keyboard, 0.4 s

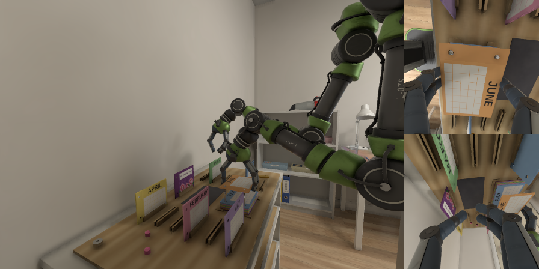R 64 172 863, -24 87 -44, 88 0 -48, 15, tips 0 -16 145, 12 16 147, -12 16 147. L 127 263 663, 0 100 0, -88 0 48, 99, tips 0 58 146, 12 -58 147, -12 -58 147. Base. Camera 357, 0 11 99, 100 3 0

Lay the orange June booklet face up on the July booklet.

L> f39 x15
